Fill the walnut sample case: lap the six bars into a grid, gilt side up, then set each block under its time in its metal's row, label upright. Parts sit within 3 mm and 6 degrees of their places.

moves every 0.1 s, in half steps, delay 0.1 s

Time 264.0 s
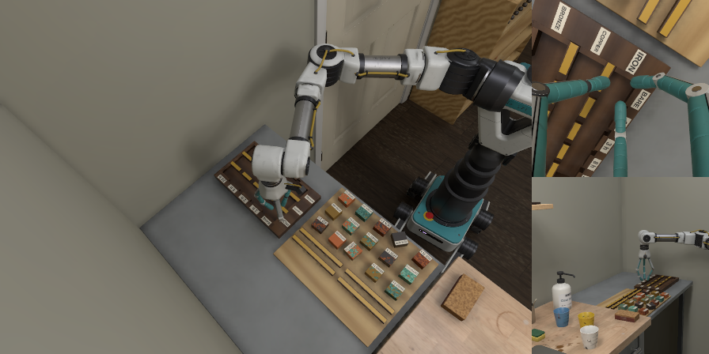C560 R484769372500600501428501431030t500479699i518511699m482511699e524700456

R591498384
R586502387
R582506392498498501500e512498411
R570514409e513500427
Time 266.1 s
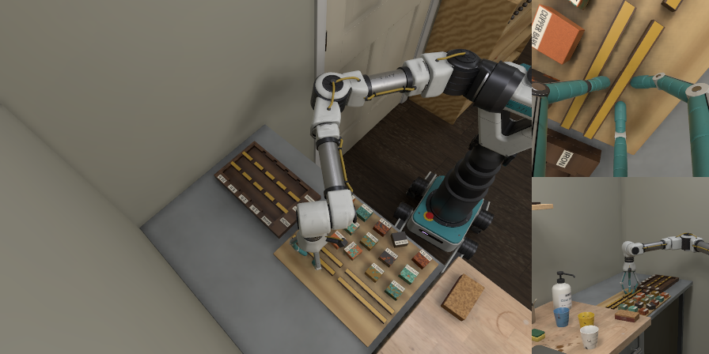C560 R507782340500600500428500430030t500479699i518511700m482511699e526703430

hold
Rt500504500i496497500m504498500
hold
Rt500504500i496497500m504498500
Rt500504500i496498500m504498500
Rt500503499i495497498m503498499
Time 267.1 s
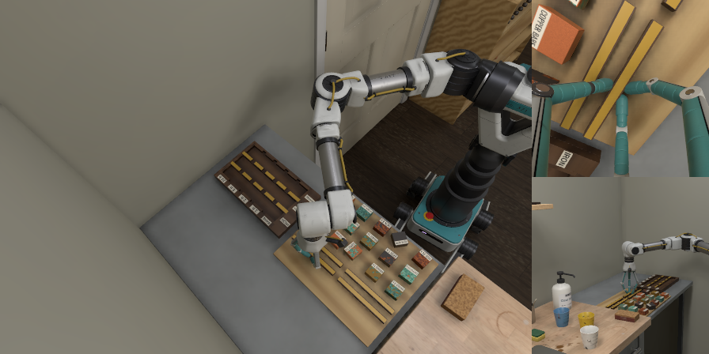C560 R507782340500600500428500430010t500484699i506507696m494507697e526703430

R503468501i488489495
R498446511500512500500i488489494
R491432530501532502500t500516495m511490494e499470524
R478436555502554503500
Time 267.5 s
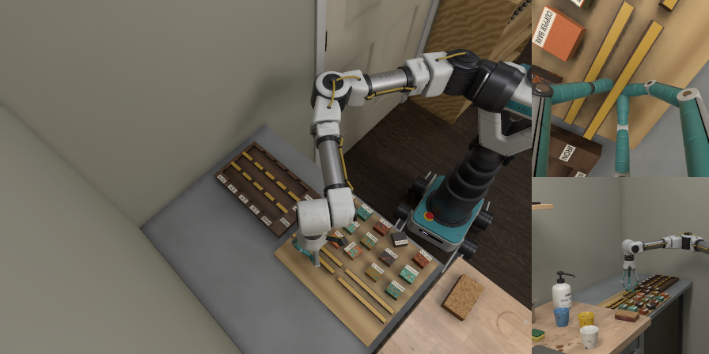C560 R507778340500600500427500431008t500484699i504507697m495507697e526701431

R469454580503572508500
R458474597503584508500
R454488606504590509500
R454494606501590509500e493502585
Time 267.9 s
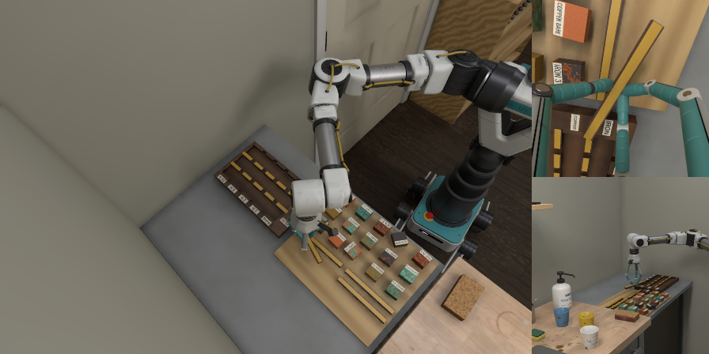C560 R501770352497600502407497463008t500484699i504507697m496507697e525697441

R454496606502590511500e497502583
R454496606500590512500e500506581
R456498605499590513500e500512581
R457502602499588513500e503516579
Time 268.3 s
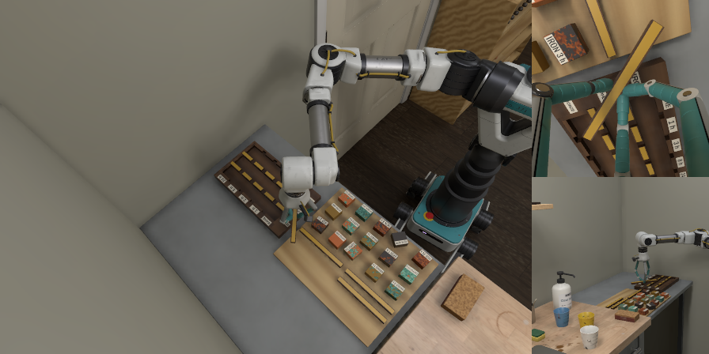C560 R493769370493600505401492515008t500484699i504507697m496507697e524698455

R459506598498584511500e505518573
R467514581498572511500e505518559
R478522557498554508500e506516542
R488524534499534506500
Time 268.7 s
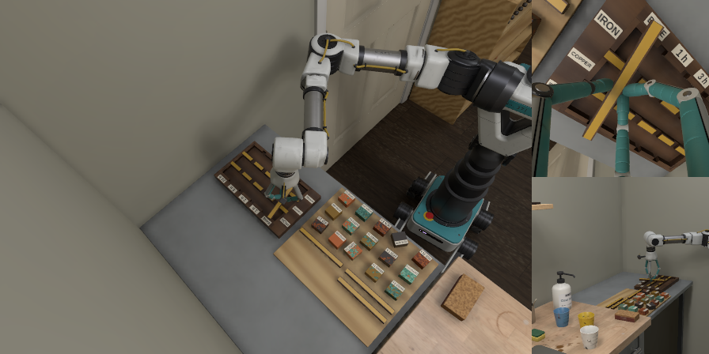C560 R485771387489599508421487560008t500484699i504507697m496507697e525700468

hold
hold
hold
hold
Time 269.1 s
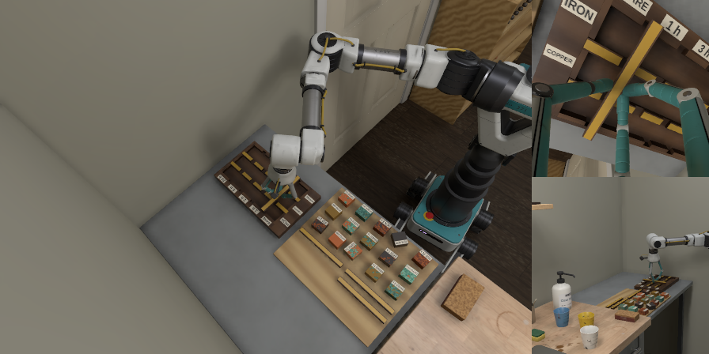C560 R483774391488599509431485571008t500484699i504507697m496507697e526702471

R501504502499500503500
R501512502
R501516502
R503514501
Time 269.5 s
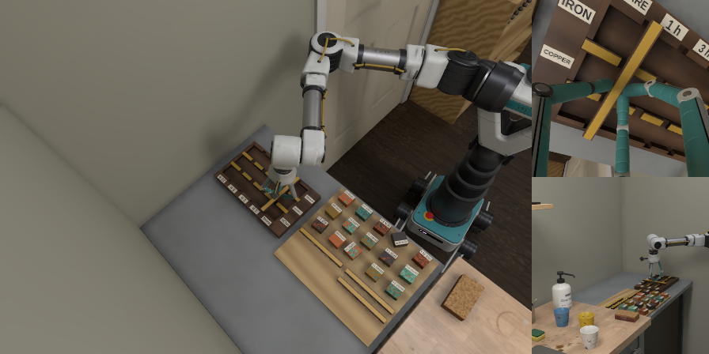C560 R483775392487599509432485571008t500484699i504507697m496507697e526702471

R506508501498500501500
R507502503
R505500504
R504502502
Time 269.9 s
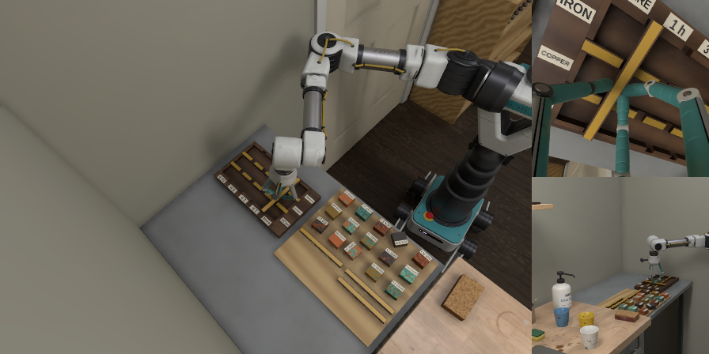C560 R483777392487599508432485572008t500484699i505507697m496507697e526703472

R506502498
R508502497
hold
hold
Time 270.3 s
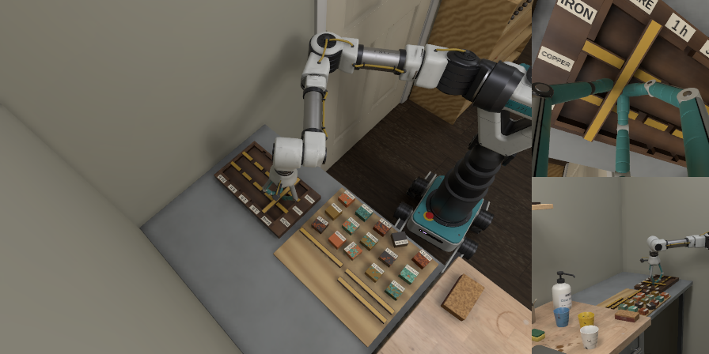C560 R484778391487599508432485572008t500484698i505507697m496507696e526703472

R504498500
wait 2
R501500502493500490500
R498502504488500482500
R495504503487500480500
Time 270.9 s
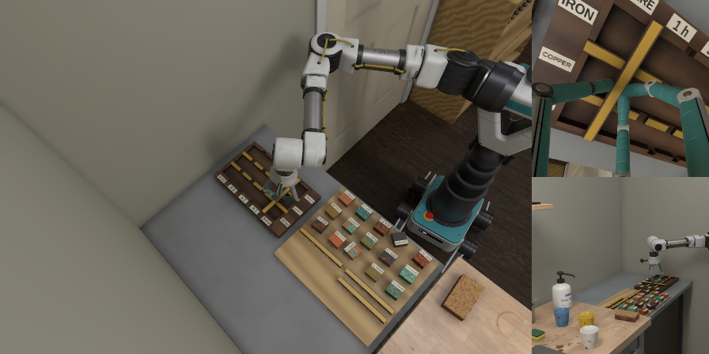C560 R484778391488599507432486572009t500485698i505507697m496507697e526703472

R494502502487500484500
R494500502492500491500
R495498503494500494500
R499498506
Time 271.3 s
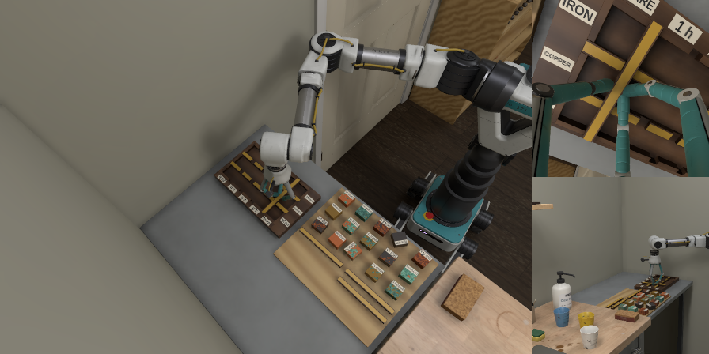C560 R483779391498600500431498572009t500484698i504507697m496507697e526704474

R503498505
R505498504
R506500501500500500500
R504502500
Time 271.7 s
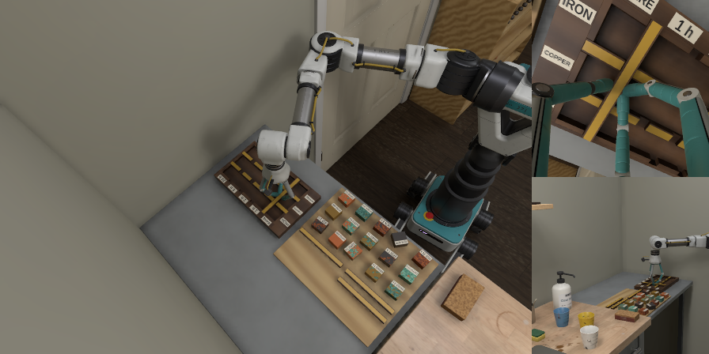C560 R483780392500600499431501572008t500484699i504507697m496507696e526705475

R503504501499500498500
R503504501
hold
hold
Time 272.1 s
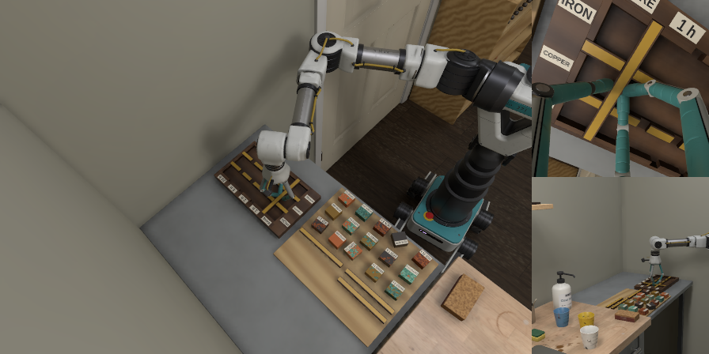C560 R483781392500600499431501572008t500484699i504507697m496507696e526705475

hold
Rt500508497i494494497m505495497
Rt500499500i500500501m500500501
Ri501500500m499500500
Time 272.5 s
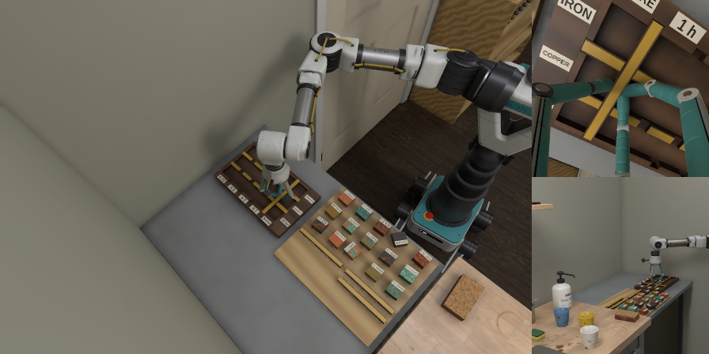C560 R483781392500600498431501572009t500484699i505507697m495507697e526705475

Rt500499500i501501500m499500500
Rt500499500i502501499m499501499
Rt500498500i502501500m498501500
Rt500497500i502501500m498501500
hold
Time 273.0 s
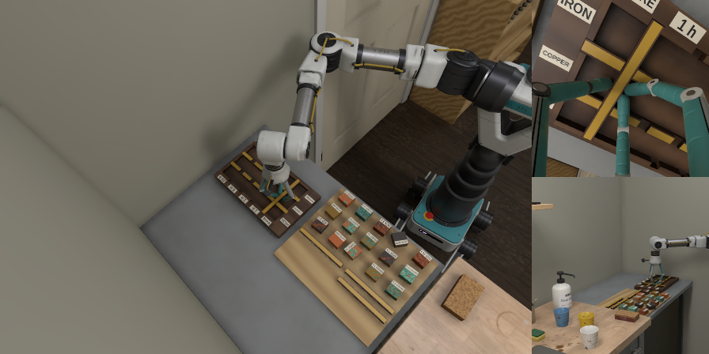C560 R483781392500600498431501572015t500481699i507509697m493509697e526705475

R503482501i501500500
R503456501500498500500
R519436478500486500500i505501501m496501501e497478485
R550432441500464500500t500501501i507501502m493501502e496470460
